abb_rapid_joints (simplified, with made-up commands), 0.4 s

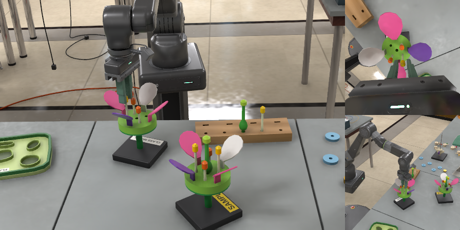R joints 9 45 57 0 77 -69, 658 -165 201, 1 -1 -100, 86 -51 1, 23. Torso joints 481. Camera 1963 -106 878, -87 5 -50, 9 99 -6
MoveAbsJ [9.2,45.4,56.6,-0.5,77.4,-68.6], v10, fine, tool0;
g_MoveTo 22.7;
Set_torso [481.2];

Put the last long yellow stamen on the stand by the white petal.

MoveAbsJ [7.4,43.4,55.6,-0.5,80.5,-67.1], v100, fine, tool0;
